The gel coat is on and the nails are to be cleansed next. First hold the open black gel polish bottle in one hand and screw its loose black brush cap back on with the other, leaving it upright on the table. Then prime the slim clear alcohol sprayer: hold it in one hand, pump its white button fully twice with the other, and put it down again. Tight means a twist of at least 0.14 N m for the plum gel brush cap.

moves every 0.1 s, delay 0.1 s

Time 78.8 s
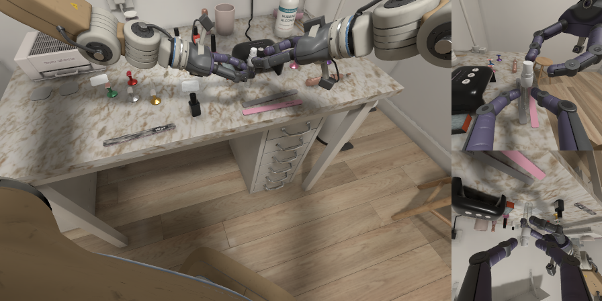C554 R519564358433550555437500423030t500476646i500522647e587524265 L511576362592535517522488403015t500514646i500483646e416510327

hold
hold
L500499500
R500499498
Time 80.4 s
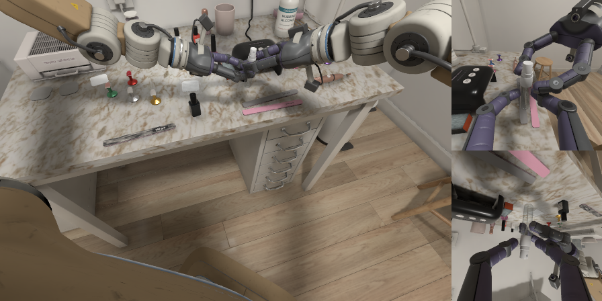C554 R514569362433550555437500423028t500477646i500522647e579528268 L511576363592535517522488403015t500514646i500483646e416511327

hold
R500499498
Rt500505500i500495500
hold
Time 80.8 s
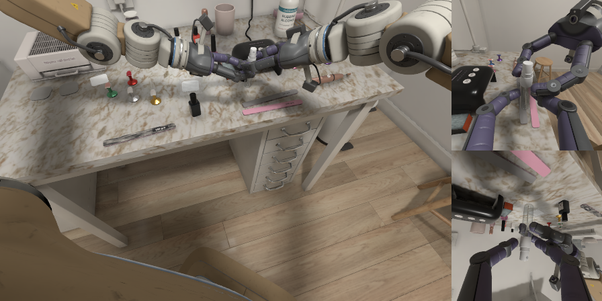C554 R514569363433550555437500423028t500477646i500522647e578528268 L511576363592535517522488403015t500514646i500483646e416511327

Rt500505500i500495500
Rt500505500i500495500
Rt500505500i500495500
Rt500499500i500495500
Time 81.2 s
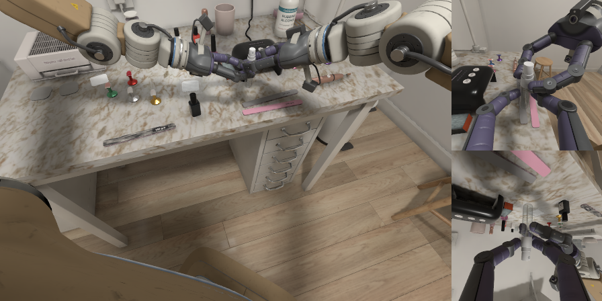C554 R514569363433550555437500423017t500483646i500516647e578528268 L511576363592535517522488403015t500514646i500483646e416511327

Rt500503498i500496498
Rt500507497i500491496
Rt500512495i500487494
hold
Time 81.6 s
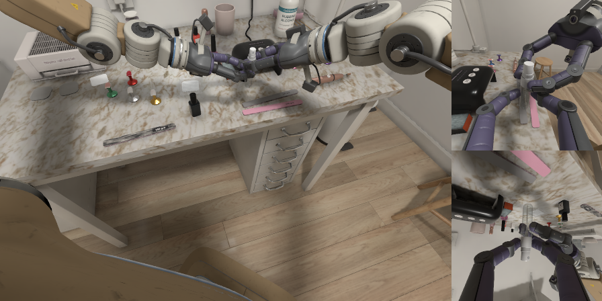C554 R514569363433550555437500423014t500483646i500514646e578528268 L511576363592535517522488403015t500514646i500483646e416511327

Rt500511496
Ri500487495
hold
hold
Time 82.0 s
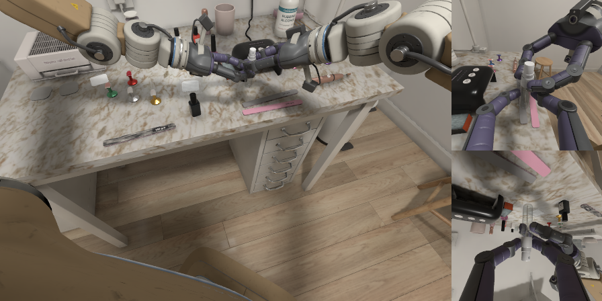C554 R514569363433550555437500423013t500484646i500514646e578528268 L511576363592535517522488403015t500514646i500483646e416511327

Lt500498499i500503499
Lt500499500i500501500
Lt500502500i500498500
Lt500504500i500496500
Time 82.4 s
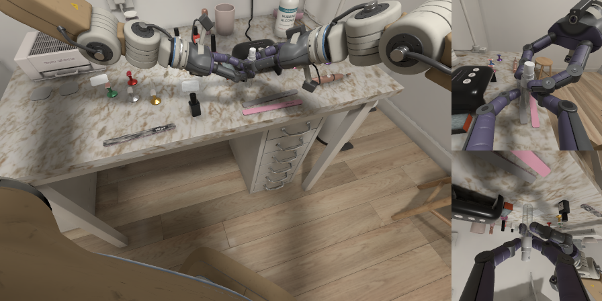C554 R514569363433550555437500423013t500484646i500514646e578528268 L511576363592535517522488403016t500515646i500482646e416511327

Lt500504500i500495500
Li500497500
Lt500504500i500500501
Li500501500
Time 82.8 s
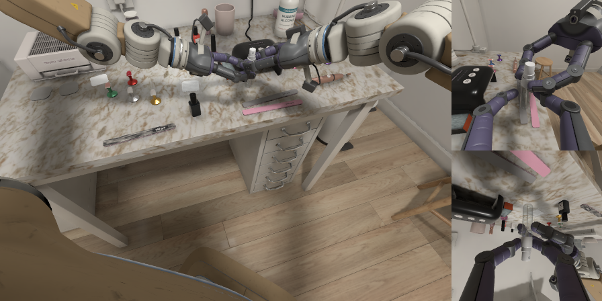C554 R514569363433550555437500423013t500485646i500514646e578528268 L511576363592535517522488403024t500519646i500478646e416511327

hold
hold
L500498499501501500500
L501499499503502500500
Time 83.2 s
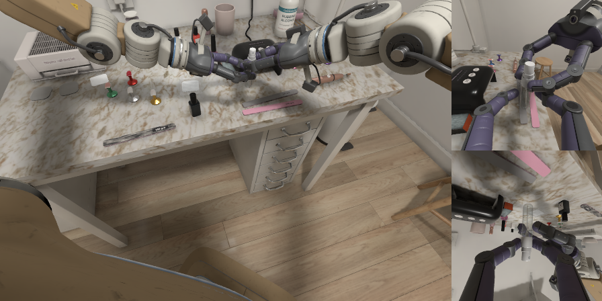C554 R514569363433550555437500423013t500485646i500514646e578528268 L511576363592535516522488403026t500522646i500479646e416511327

L501500499506502499500
L502500499508502499500
L502500499507502499500
L501499499505502499500
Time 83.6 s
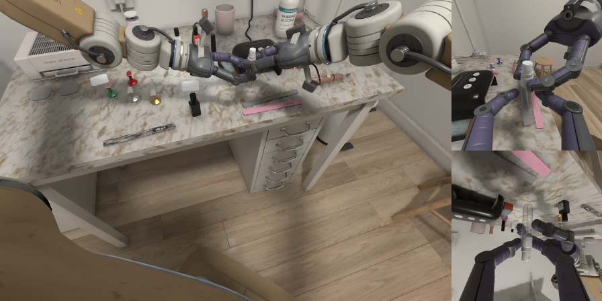C554 R514569363433550555437500423013t500485646i500514646e578528268 L512576363593532517519497402026t500522646i500479646e416512328

hold
hold
hold
L501498499t500494500i500504501
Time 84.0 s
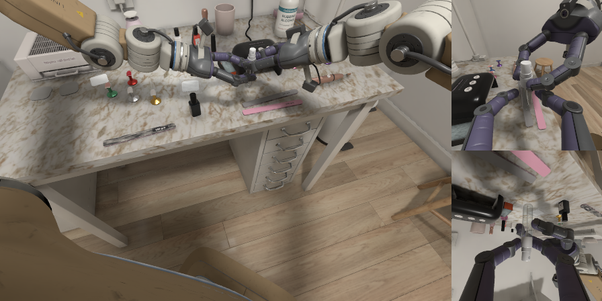C554 R514569363433550555437500423013t500485646i500514646e578528268 L512576363594531516517500401026t500522646i500479646e416513328

hold
L501499499t500494500i500505500
Lt500494500i500506500
Lt500499500i500506500
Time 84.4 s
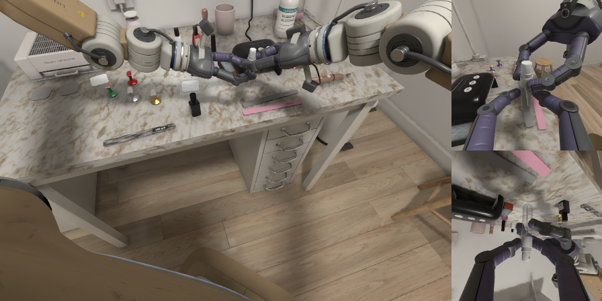C554 R514569363433550555437500423013t500485646i500514646e578528268 L512576363594531516517500401017t500516646i500483647e417513328

Lt500494498i500508497
Lt500484493i500523489
Lt500475487i500534480
Rt500509497i500486494 Lt500473485i500536478
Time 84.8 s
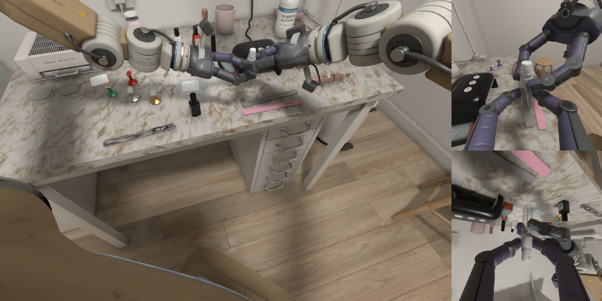C554 R514569363433550555437500423013t500485646i500514646e578528268 L512576363594531516517500402012t500515646i500486647e417513328

Lt500473485i500537477
Lt500474486
hold
Li500537478
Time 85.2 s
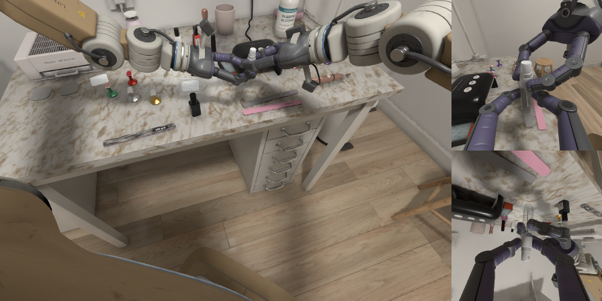C554 R514569363433550555437500423013t500484646i500514646e578528268 L512576363594531516517500401011t500513645i500486646e417513328

hold
hold
Lt500486494i500520491
Lt500500499i500501500
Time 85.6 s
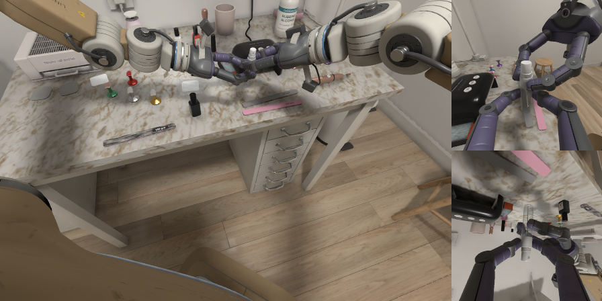C554 R514569363433550555437500423013t500484646i500514646e578528268 L512576363594531516517500401011t500513646i500486646e417513328

Lt500502500i500498500
Lt500504500i500496500
Lt500505500i500495500
Lt500505500
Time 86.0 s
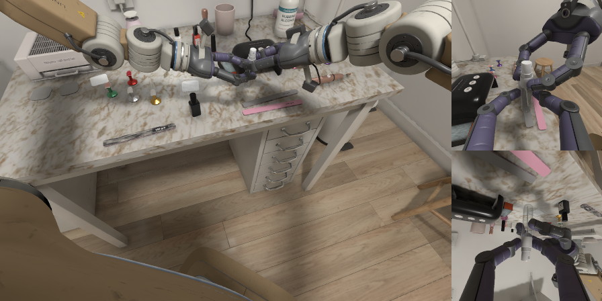C554 R514569363433550555437500423013t500484646i500514646e578528268 L512576363594531516517500402020t500518646i500482647e417513328

Lt500503500
Li500499500
L500498499
L498498499
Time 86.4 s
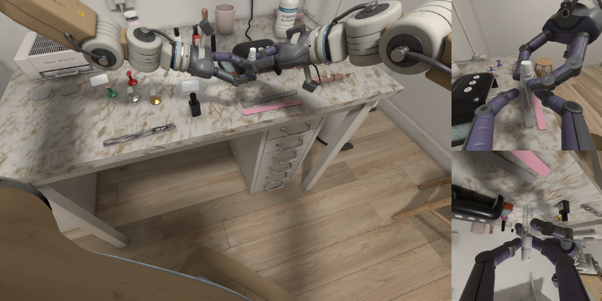C554 R514569363433550555437500423013t500484646i500514646e578528268 L512576363594531516517500402025t500521646i500479647e417513328

hold
L499498498
hold
hold
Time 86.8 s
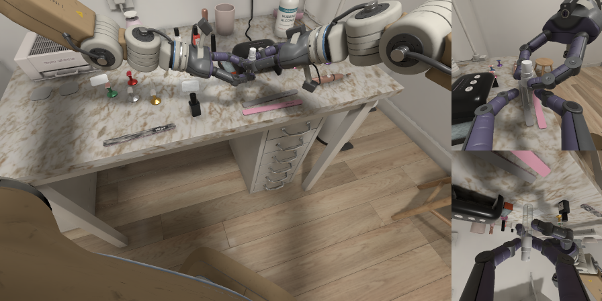C554 R514569363433550555437500423013t500484646i500514646e578528268 L511576363594531516517500402025t500521646i500479647e416513328

Lt500495500i500506500
hold
hold
Lt500495500i500506500
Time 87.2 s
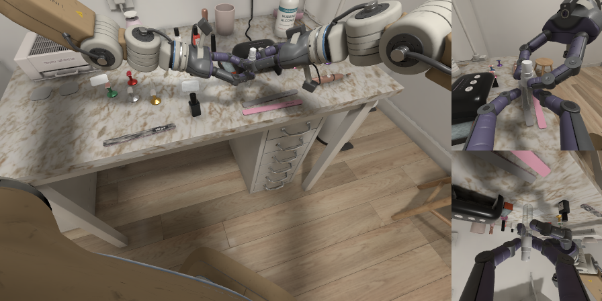C554 R514569363433550555437500423013t500484646i500514646e578528268 L511576363594531516517500402017t500517646i500484647e416513328

Lt500496498i500508497
Lt500486494i500522490
Lt500477488i500534480
Lt500474486i500536477
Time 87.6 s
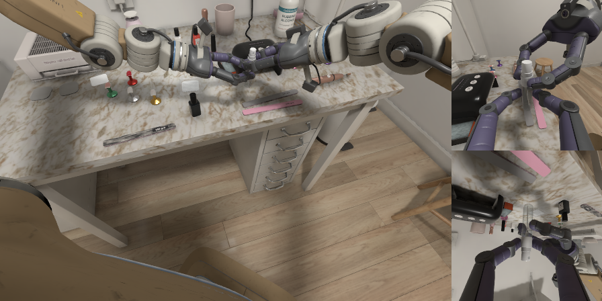C554 R514569363433550555437500423013t500484646i500514646e578528268 L511576363594531516517500402013t500516646i500486646e416513328

Li500536478
Lt500475487
hold
hold
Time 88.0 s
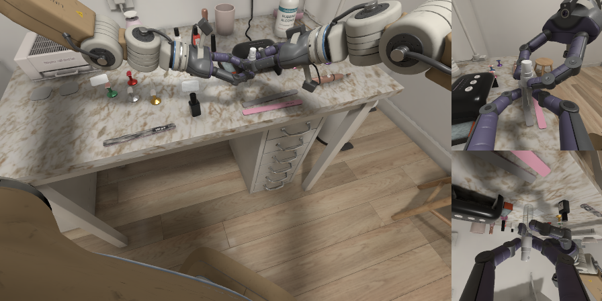C554 R514569363433550555437500423013t500484646i500514646e578528268 L512576363594531516517500401012t500515645i500486646e416513328

hold
hold
Rt500505498i500493497
Rt500501500i500499500
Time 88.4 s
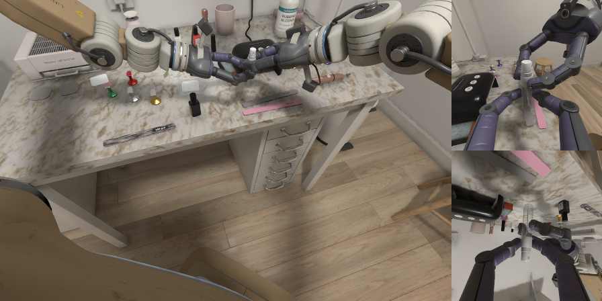C554 R514569363433550555437500423013t500484646i500514646e578528268 L512576363594531516517500401012t500515645i500486646e416513328

Rt500498500i500502500
Rt500496500i500504500
Rt500493500i500507500
Ri500507500
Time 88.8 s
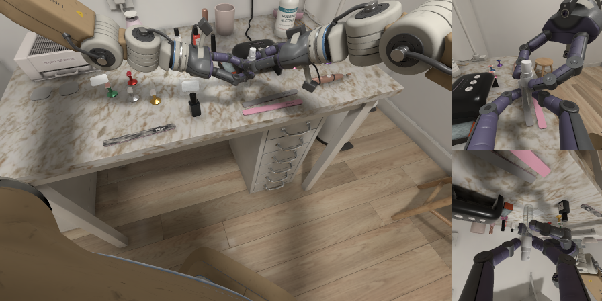C554 R514569363433550555437500423022t500480646i500518646e578528268 L512576363594531516517500402012t500515645i500486646e416513328

Ri500505500
hold
hold
hold
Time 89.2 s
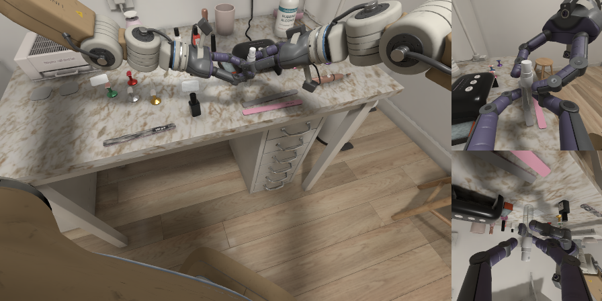C554 R514569363433550555437500423030t500476646i500523646e578528268 L511576363594531516517500402012t500515645i500486646e416513328

R501497498500500501500
R501494498501500502500
R501487497503500504500
R502480497506500507500
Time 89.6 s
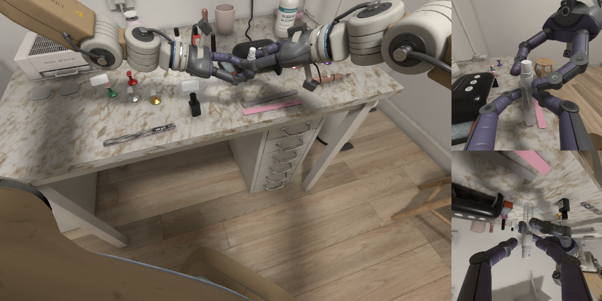C554 R514568363432548556437500423031t500476646i500523646e579528268 L511576363594531516517500402012t500515645i500486646e416513328

R505478499507500509500
R509481503507501510500
R509486505506500508500
R509493506504500506500
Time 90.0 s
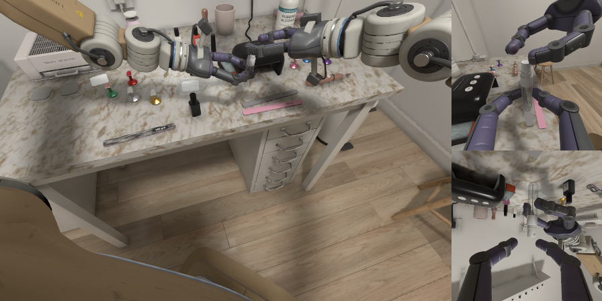C554 R516559364427533560436499423031t500476646i500523646e585531266 L511576363594531516517500401012t500515645i500486646e416513328

R507497505503500504500
R505499502
hold
R501499498
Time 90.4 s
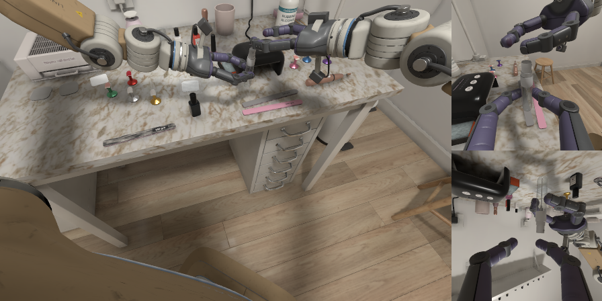C554 R519558367426528561436499423031t500476646i500523646e585534267 L511576363594531516517500402012t500515645i500486646e416513328

hold
hold
R500502498
R500506498
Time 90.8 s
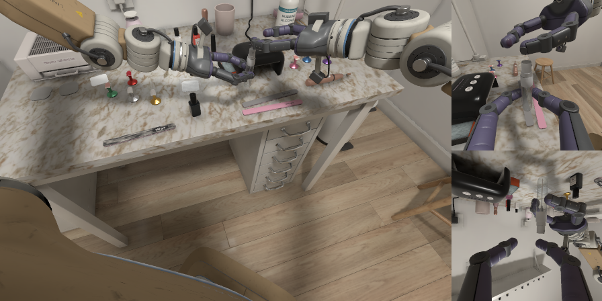C554 R519558367426528561436499423031t500476646i500523646e585534267 L511576363594531516517500402012t500515645i500486646e416513328

R500508498
R500508498
R500508497
R500510497
